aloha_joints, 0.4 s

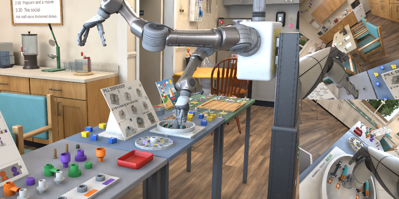R joints 74 39 -111 96 -83 13 150, 448 -7 59, 0 0 -100, 3 100 0, 36, tips 13 14 134, 16 86 135, 7 47 78, -11 44 69. L joints 73 59 -41 84 59 -89 43, 780 379 510, 0 0 -100, -98 -17 0, 104, tips 9 10 133, 25 -112 135, 6 -113 135, -11 -113 131. Torso joints 823. Base. Camera -314 1921 600, 44 -88 -20, -89 -45 0
[1.267, 1.031, -0.708, 1.473, 1.034, -1.547, 0.748, 1.00, 0.009, 0.010, 0.133, 0.025, -0.112, 0.135, 0.006, -0.113, 0.135, -0.011, -0.113, 0.131, 1.284, 0.680, -1.939, 1.677, -1.442, 0.222, 2.616, 0.35, 0.013, 0.014, 0.134, 0.016, 0.086, 0.135, 0.007, 0.047, 0.078, -0.011, 0.044, 0.069, 0.823, 0.000, 0.000, 0.000]

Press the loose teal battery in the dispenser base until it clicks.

[1.267, 1.031, -0.708, 1.473, 1.034, -1.547, 0.748, 1.00, 0.009, 0.010, 0.133, 0.025, -0.112, 0.135, 0.006, -0.113, 0.135, -0.011, -0.113, 0.131, 1.303, 0.667, -1.962, 1.677, -1.474, 0.204, 2.662, 0.19, 0.015, 0.026, 0.134, 0.016, 0.074, 0.135, 0.007, 0.047, 0.080, -0.011, 0.044, 0.071, 0.823, 0.000, 0.000, 0.000]
